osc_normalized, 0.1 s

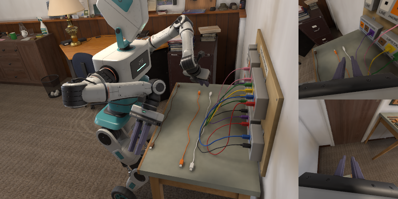R 341 -463 168, -14 -66 -74, -98 20 0, 22. L 465 128 169, 14 65 -74, 98 -22 0, 22. Base. Camera 725 -973 769, -42 74 -52, 89 43 -11

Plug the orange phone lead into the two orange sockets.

[0.000, 0.000, 0.000, 0.000, 0.000, 0.000, 0.66, 0.000, 0.000, 0.000, 0.000, 0.000, 0.000, 0.66, 0.000, 0.000, 0.090]
